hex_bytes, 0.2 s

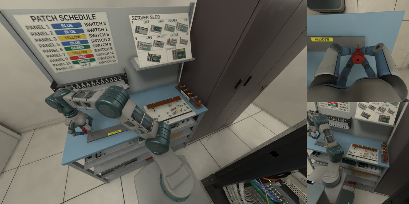R -425 578 338, 0 100 0, -91 0 42, 25, tips 0 -22 156, 22 0 156, 0 22 156, -22 0 156. Base. Camera 675, 0 70 71, 100 0 0

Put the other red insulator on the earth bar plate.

80280283D800800800EFD800800800800800800800800800800800800800800800
